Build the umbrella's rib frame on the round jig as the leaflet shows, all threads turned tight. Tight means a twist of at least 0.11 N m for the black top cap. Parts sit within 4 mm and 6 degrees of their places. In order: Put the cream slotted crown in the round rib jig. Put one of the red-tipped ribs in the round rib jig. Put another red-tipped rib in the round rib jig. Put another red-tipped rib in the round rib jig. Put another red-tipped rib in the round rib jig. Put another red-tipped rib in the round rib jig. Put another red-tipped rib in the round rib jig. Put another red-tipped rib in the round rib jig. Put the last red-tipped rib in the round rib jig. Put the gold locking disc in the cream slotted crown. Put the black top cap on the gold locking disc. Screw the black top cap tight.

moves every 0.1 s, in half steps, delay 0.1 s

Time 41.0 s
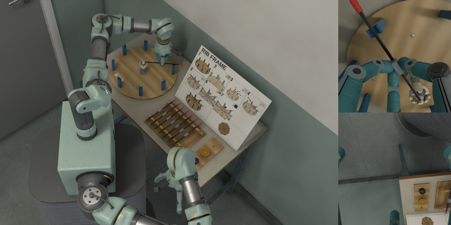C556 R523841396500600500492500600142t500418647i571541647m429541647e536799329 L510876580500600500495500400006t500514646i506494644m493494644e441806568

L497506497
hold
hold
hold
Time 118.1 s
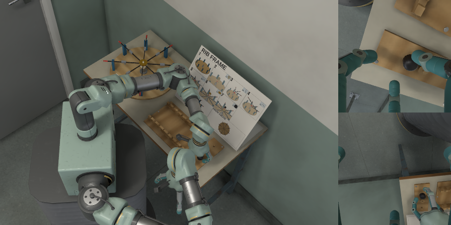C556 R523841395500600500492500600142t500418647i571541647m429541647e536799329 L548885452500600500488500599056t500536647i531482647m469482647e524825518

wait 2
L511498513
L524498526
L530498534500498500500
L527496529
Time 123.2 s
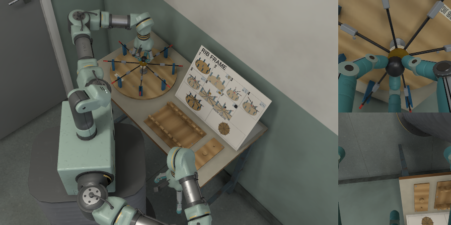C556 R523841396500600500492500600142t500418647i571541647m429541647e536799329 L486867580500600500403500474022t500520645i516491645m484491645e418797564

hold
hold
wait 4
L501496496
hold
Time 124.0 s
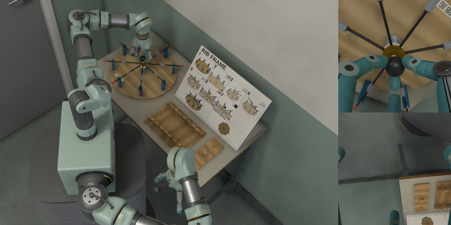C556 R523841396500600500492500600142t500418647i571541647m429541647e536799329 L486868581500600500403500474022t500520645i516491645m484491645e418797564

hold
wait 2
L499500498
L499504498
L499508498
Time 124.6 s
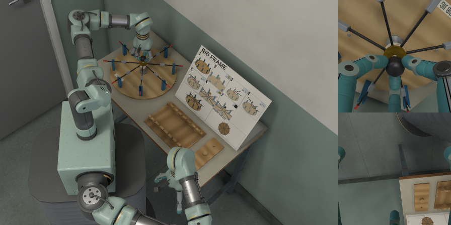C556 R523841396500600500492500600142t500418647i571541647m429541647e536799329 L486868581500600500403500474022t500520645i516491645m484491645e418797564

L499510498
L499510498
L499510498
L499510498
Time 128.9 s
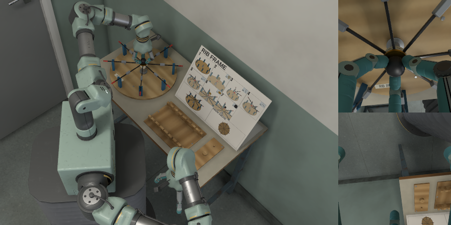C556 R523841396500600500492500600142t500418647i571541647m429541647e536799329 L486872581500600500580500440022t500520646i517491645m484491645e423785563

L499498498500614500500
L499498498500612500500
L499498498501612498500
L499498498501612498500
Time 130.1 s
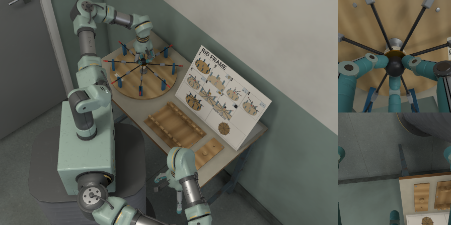C556 R523841396500600500492500600142t500418647i571541647m429541647e536799329 L486872581500600500437500423022t500520645i517491645m484491645e425781563

hold
hold
L499498498500496500500i491506496m509505496
L499498498500492500500t500497499i496502498m504502498
L499498498500476500500t500501500i501500500m499500500
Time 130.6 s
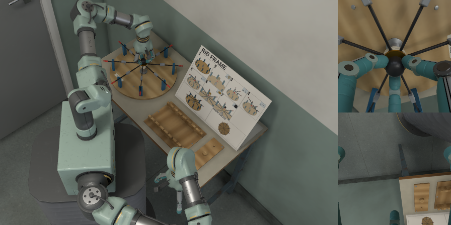C556 R523841396500600500492500600142t500418647i571541647m429541647e536799329 L486872581500600500436500423022t500520645i517491645m484491645e426781563

L499498498500454500500t500502500i502499500m499499500
L499498498500418500500t500503500i502499500m498499500
L497498497500386500500e499508502
L496498499502366501500i501499500
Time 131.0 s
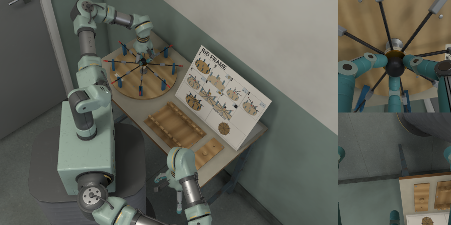C556 R523841396500600500492500600142t500418647i571541647m429541647e536799329 L486873581500600499463499407028t500523646i519490646m482489646e425782563

L497496497502358501500
L499496498500356500500t500501500i502499500m498499500e495514503
L499496498501354498500i502498501m497498501
L498496499501354498500t500502501i502498501
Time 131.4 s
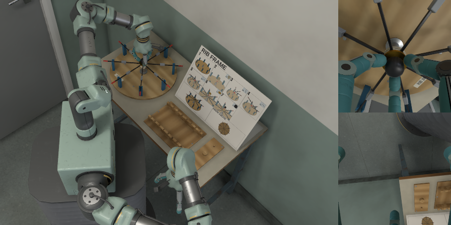C556 R523841396500600500492500600142t500418647i571541647m429541647e536799329 L486872581500600500544500410030t500524646i520489646m480489645e424783563

L498496499500354500500m498499501
L499496498500354500500
L499496498500354500500e497516503
L499496498500354500500
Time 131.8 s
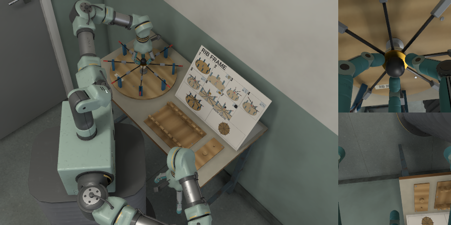C556 R523841396500600500492500600142t500418647i571541647m429541647e536799329 L486872581500600500597500474034t500526647i522487646m478488646e424784563

L499496498500354500500
L497496497500354500500
L497496497500354500500
L499496498500354500500
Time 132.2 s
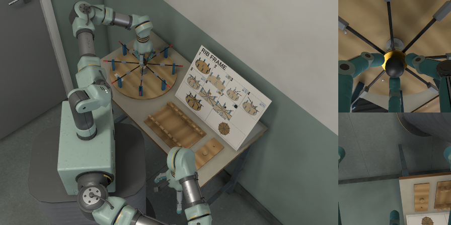C556 R523841396500600500492500600142t500418647i571541647m429541647e536799329 L486872581500600500583500556034t500526647i522487646m478488646e423786563

L499496498500354500500
L499496498500354500500e497518503
L498496499500354500500
L498496499500354500500
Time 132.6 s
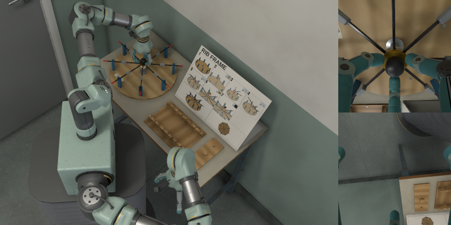C556 R523841396500600500492500600142t500418647i571541647m429541647e536799329 L486872581500600500512500599034t500526647i522487646m478488646e422787564

L498496499500356500500
L497498497500356500500
L499496498500354500500
L499496498500354500500
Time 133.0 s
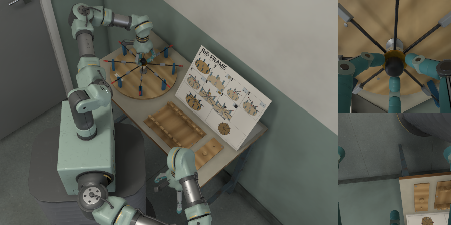C556 R523841396500600500492500600142t500418647i571541647m429541647e536799329 L486872581500600500434500575034t500526647i522487646m478488646e422788564

L499496498500358500500e501514502
L499496498500374500500
L499498498500396500500
L497496497500424500500
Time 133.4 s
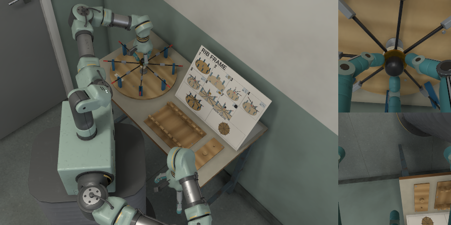C556 R523841396500600500492500600142t500418647i571541647m429541647e536799329 L486872581500600500400500504034t500526647i522487646m478488646e421790564

L497496497500448500500
L499496498500470500500
hold
hold
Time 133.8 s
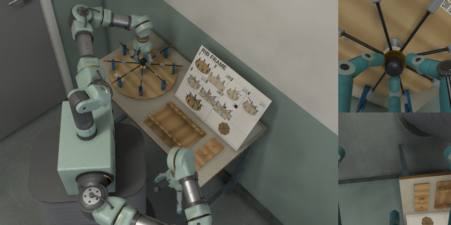C556 R523841396500600500492500600142t500418647i571541647m429541647e536799329 L486872581500600500403500474034t500526647i522487646m478488646e421790564

hold
hold
L497498497501504498500t500495500i496502500m504502500
L497498497501512498500
L497496497500532500500t500495500i496502500m504502500
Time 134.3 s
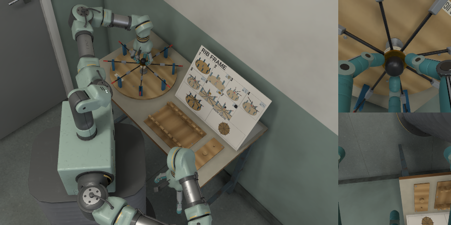C556 R523841396500600500492500600142t500418647i571541647m429541647e536799329 L486872581500600500403500475030t500523647i520488647m480488647e421790564

L498496499500554500500t500499499i498501499m502501499
L498496499500588500500t500496498i494503497m506503497e506502502
L499498498500616500500t500492497i489506495m511506495
L499496498502636501500t500490496i487508494m513507494
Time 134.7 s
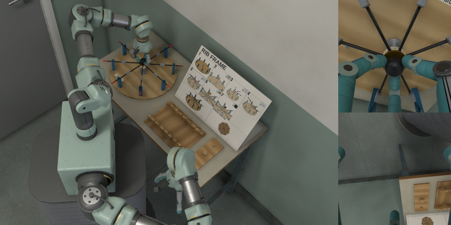C556 R523841396500600500492500600142t500418647i571541647m429541647e536799329 L486872581500600500401500510024t500520646i517489646m482490646e421790564

L499496498502644501500m513507494
L499496498500646500500
L499496498500646500500e502498501
L497496497500646500500
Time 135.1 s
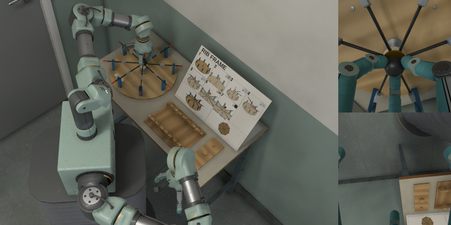C556 R523841396500600500492500600142t500418647i571541647m429541647e536799329 L486872581500600500441500580022t500519646i516490646m483491646e422788564

L497496497501646498500
L497496497500646500500
L499496498500646500500
L499496498500646500500
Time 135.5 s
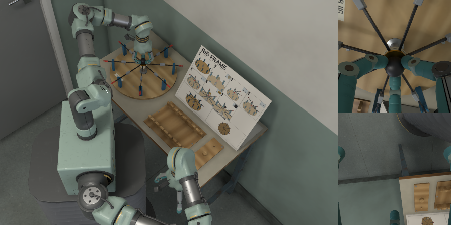C556 R523841396500600500492500600142t500418647i571541647m429541647e536799329 L486872581500600500522500598022t500519646i516490646m483491646e423786563

L499496498500646500500
L499496498500646500500e502500501
L499496498500646500500
L497498497500646500500
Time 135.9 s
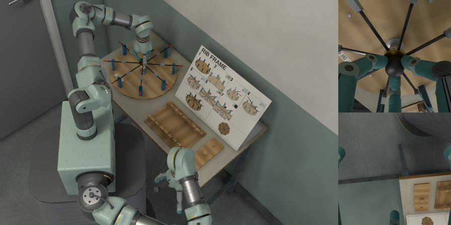C556 R523841396500600500492500600142t500418647i571541647m429541647e536799329 L486872581500600500588500548022t500519646i517490646m483491646e423785563

L497498497500646500500
L497496497500646500500
L499496498500646500500
L498496499500646500500e502500501
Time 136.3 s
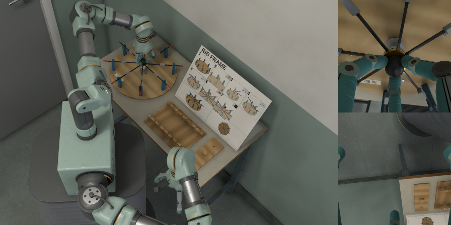C556 R523841396500600500492500600142t500418647i571541647m429541647e536799329 L486872581500600500594500465022t500519646i517490646m483491646e424783563

L497498497500646500500
L497498497500646500500
L497498497500646500500
L498496499500646500500
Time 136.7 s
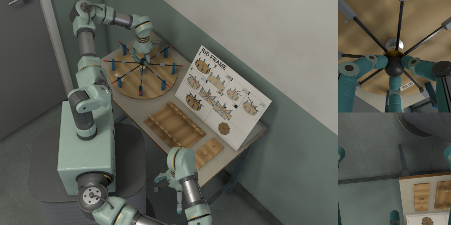C556 R523841396500600500492500600142t500418647i571541647m429541647e536799329 L486872581500600500535500406022t500519646i517490646m483491646e424782563

L498496499500642500500
L498496499500626500500
L499496498500604500500
L499496498500576500500e499506502
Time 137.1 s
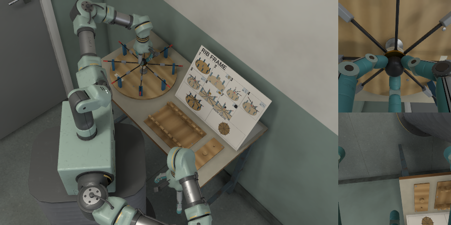C556 R523841396500600500492500600142t500418647i571541647m429541647e536799329 L486872581500600500457500409022t500519646i517490646m483491646e425781563

L499496498500552500500
L499496498500530500500
hold
hold
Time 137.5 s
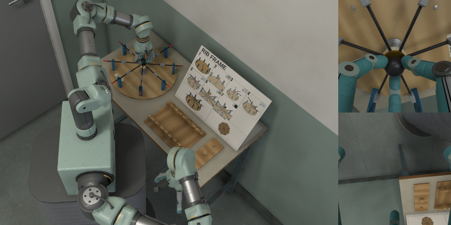C556 R523841396500600500492500600142t500418647i571541647m429541647e536799329 L486872581500600500432500426022t500519646i517490646m483491646e425781563

hold
hold
L497496497500496500500t500495498i494503497m506503497
L497496497500492500500t500500501i499500500m501500500
L497496497500476500500t500502500i501499500m499499500
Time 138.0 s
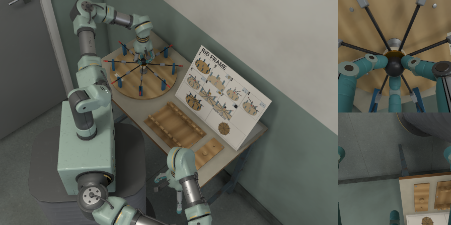C556 R523841396500600500492500600142t500418647i571541647m429541647e536799329 L486872581500600500433500426023t500520646i517490646m483490646e425781563

L498498499500454500500t500503500i502499500m498499500
L498498499500418500500t500504499i503499499m497499499
L498498499500386500500t500502500i502499500
L499496498500364500500t500502500i502499500m498499500
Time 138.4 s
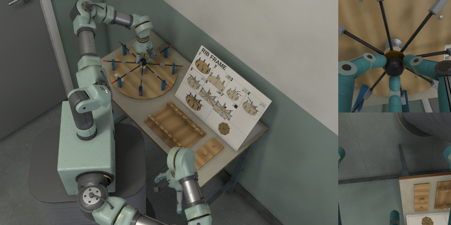C556 R523841396500600500492500600142t500418647i571541647m429541647e536799329 L486872581500600500468500405030t500523646i520488646m480489645e425782563

L499496498500356500500i502499501m498498501
L499496498500354500500t500502501e495514503
L499496498500354500500
L499496498500354500500i501499500
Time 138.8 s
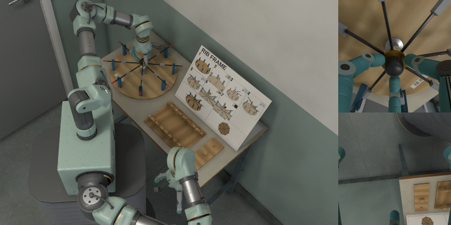C556 R523841396500600500492500600142t500418647i571541647m429541647e536799329 L486872581500600499550500413034t500525647i521488647m478488646e424783563

L498498499502354501500
L497498497502352501500
L497496497500352500500e499510502
L497496497500352500500
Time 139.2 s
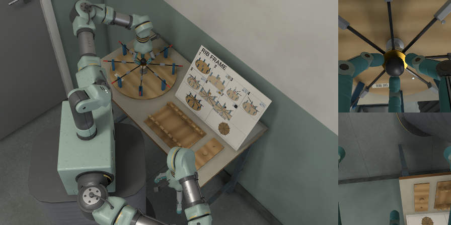C556 R523841396500600500492500600142t500418647i571541647m429541647e536799329 L486872581500600500598500481035t500526647i522487646m478487646e424784563

L499496498500354500500
L499496498500354500500e497516503
L499496498500354500500
L498496499500352500500
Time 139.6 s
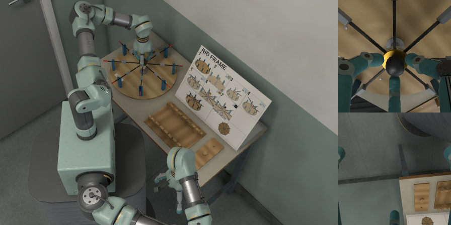C556 R523841396500600500492500600142t500418647i571541647m429541647e536799329 L486872581500600500578500562035t500526647i522487646m478487646e423786563

L498496499500352500500
L498498499500352500500
L499496498500354500500
L499496498500354500500e499514502
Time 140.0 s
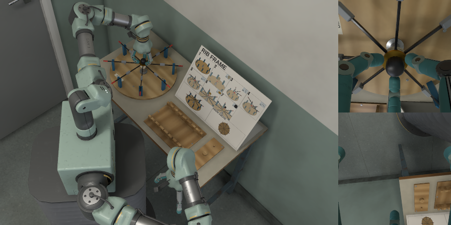C556 R523841396500600500492500600142t500418647i571541647m429541647e536799329 L486872581500600500504500600035t500526647i522487646m478487646e422787563

L499496498500354500500
L499496498500352500500
L499496498500352500500
L497496497500352500500e497518503
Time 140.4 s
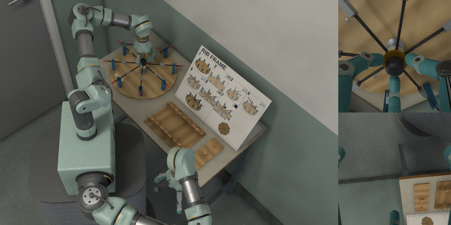C556 R523841396500600500492500600142t500418647i571541647m429541647e536799329 L486872581500600500426500568035t500526647i522487646m478487646e422788563

L497498497500358500500
L499496498500374500500
L498498499500396500500
L499498498500424500500
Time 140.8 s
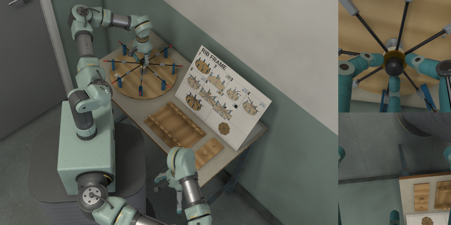C556 R523841396500600500492500600142t500418647i571541647m429541647e536799329 L486872581500600500400500498035t500526647i522487646m478487646e421790564

L499498498500448500500
L499496498500470500500
hold
hold
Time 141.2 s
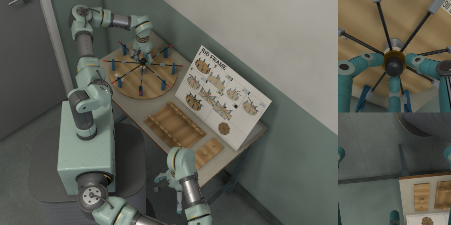C556 R523841396500600500492500600142t500418647i571541647m429541647e536799329 L486872581500600500403500474035t500526647i522487646m478487646e421791564

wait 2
L499498498500504500500t500494500i496503500m504502500
L499498498500512500500
L499498498500532500500t500494500m504502500
L499496498500554500500t500499500i499500500m501500500
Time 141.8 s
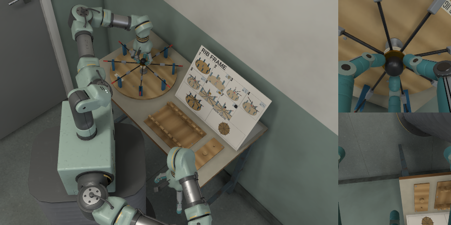C556 R523841396500600500492500600142t500418647i571541647m429541647e536799329 L486872581500600500402500478027t500521647i519489647m481489646e421790564

L498496499500588500500t500495498i495503498m505503498
L498496499500616500500t500494497i493504497m508505497
L498496499500636500500t500495498i495503498m506503498
L499496498501644498500t500495498i494504497m507503497e504494499
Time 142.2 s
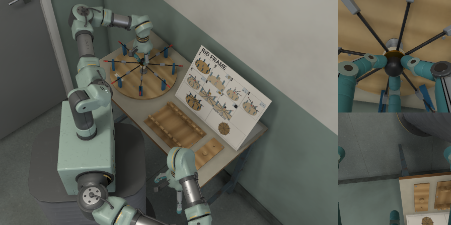C556 R523841396500600500492500600142t500418647i571541647m429541647e536799329 L486872581500600500405500530023t500519646i517489646m482490646e422789564

L497496497501646498500t500494497i493505496m508504496
L497496497501646498500t500493497i492506496m510505496
L497496497502646501500t500492497i491506496m511505495
L499496498502646501500t500491496i489507495m512506494e508498502
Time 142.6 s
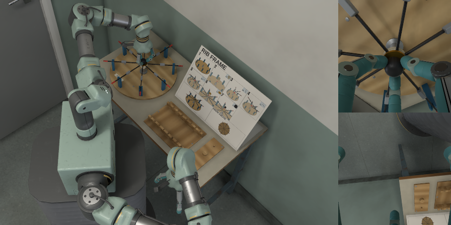C556 R523841396500600500492500600142t500418647i571541647m429541647e536799329 L486872581500600500460500591022t500518646i517490646m482490646e422787563

L499496498502646501500m513506494
L499496498500646500500i489507494
L497496497500646500500
L497496497500646500500
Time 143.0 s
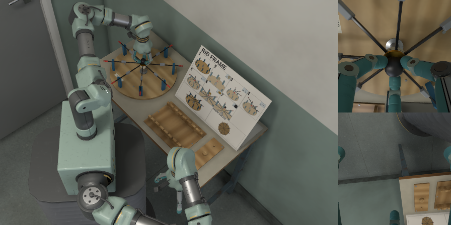C556 R523841396500600500492500600142t500418647i571541647m429541647e536799329 L486872581500600500543500590022t500518646i516490646m483491646e423786563

L497496497500646500500e506496500
L497496497500646500500
L499496498500646500500
L499496498500646500500
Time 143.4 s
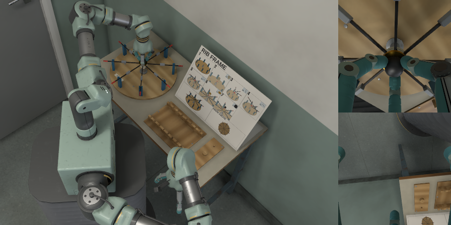C556 R523841396500600500492500600142t500418647i571541647m429541647e536799329 L486872581500600500596500527022t500518646i516490646m483491646e423784563

L499496498500646500500e506498502
L497496497500644500500
L497498497500644500500
L496498499500646500500
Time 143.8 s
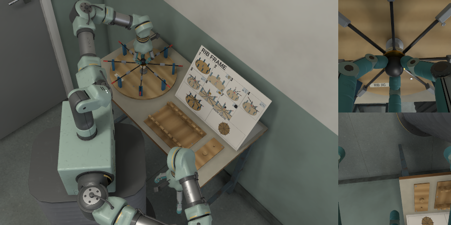C556 R523841396500600500492500600142t500418647i571541647m429541647e536799329 L486872581500600500584500446022t500518646i517490646m483491646e424783563

L496498499500646500500
L498496499501646498500e504496499
L498496499500646500500
L499496498500642500500
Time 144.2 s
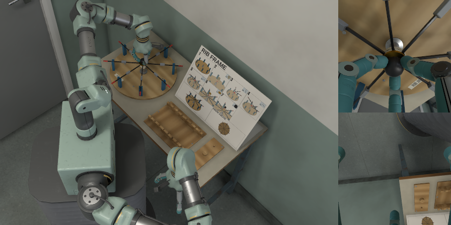C556 R523841396500600500492500600142t500418647i571541647m429541647e536799329 L486872581500600500514500401022t500518646i516490645m483491646e425782563

L498496499500626500500
L498496499500604500500e506500502
L498496499500576500500
L499498498500552500500
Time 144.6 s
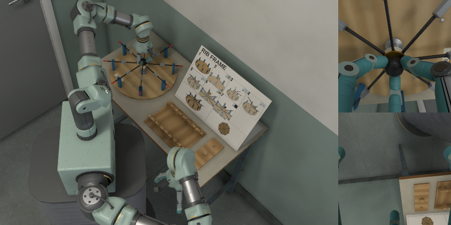C556 R523841396500600500492500600142t500418647i571541647m429541647e536799329 L486872581500600500446500416022t500518646i516490645m483491646e425781563

L497498497501530498500
Li490508495
hold
L499496498
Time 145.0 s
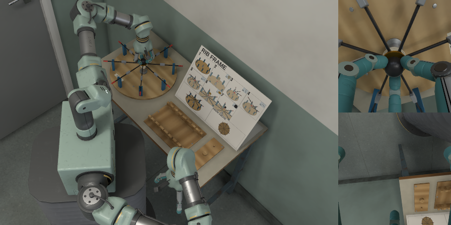C556 R523841396500600500492500600142t500418647i571541647m429541647e536799329 L486873581501600500432500427022t500518646i517490646m483490646e425781563

hold
hold
L499496498502498501500t500495498i494504497m507503497
L499496498502492501500t500499500i499500500m500500501
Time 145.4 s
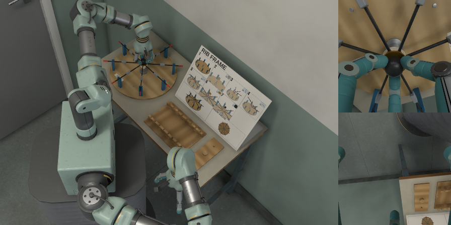C556 R523841396500600500492500600142t500418647i571541647m429541647e536799329 L486872581501600500432500427022t500518646i517491646m483490646e425781563

L499496498500476500500t500501500i501499500m499499500
L498496499500454500500t500503500i502499500m498499500
L498498499500418500500t500504499i503498499m497498499
L496498499500386500500i503498500m497498500e497514503
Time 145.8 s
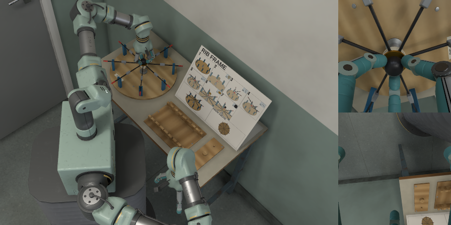C556 R523841396500600500492500600142t500418647i571541647m429541647e536799329 L486872581500600500445500416027t500521646i519489646m481489646e425781563

L497496497500364500500t500503500m498499500
L499496498500356500500t500503500m498499500
L499496498500354500500
L499496498500352500500t500501500
